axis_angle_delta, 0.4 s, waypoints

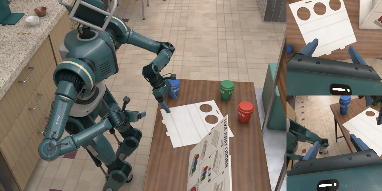R 271 -99 139, 6 84 -54, 99 1 13, 99. L 434 6 148, 50 -2 -87, -4 -100 0, 99. Base. Camera 768 -1201 1250, -28 71 -64, 94 32 -6

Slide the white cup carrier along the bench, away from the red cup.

right position: 0.0 0.0 0.0
left position: 0.0 0.0 0.0
base: 3.3 -3.3 4.5
